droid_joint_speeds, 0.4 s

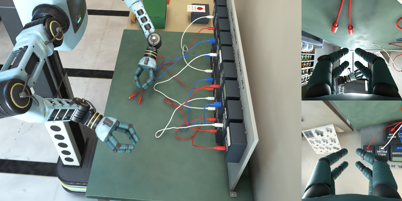R joints 22 99 -90 136 -46 -71 45, 354 -421 226, 87 -32 -37, 35 94 1, 18, tips 19 -17 131, 19 17 131, -19 17 131, -19 -17 131. L joints 42 36 -86 85 -58 42 -5, 347 -15 92, -21 -82 -53, 97 -25 0, 13, tips 19 15 131, 19 -15 131, -19 -14 131, -19 15 131. Torso joints 900. Base. Camera 465 -967 1112, -5 64 -76, 100 8 0

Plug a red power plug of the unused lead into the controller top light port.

[0.00, 0.00, 0.00, 0.00, 0.00, 0.00, 0.00, 0.84, 0.000, 0.000, 0.000, 0.000, 0.000, 0.000, 0.000, 0.000, 0.000, 0.000, 0.000, 0.000, -0.15, -0.13, 0.03, -0.23, 0.04, -0.06, -0.17, 0.88, 0.000, 0.000, 0.000, 0.000, 0.000, 0.000, 0.000, 0.000, 0.000, 0.000, 0.000, 0.000, 0.000, 0.000, 0.000, 0.000]
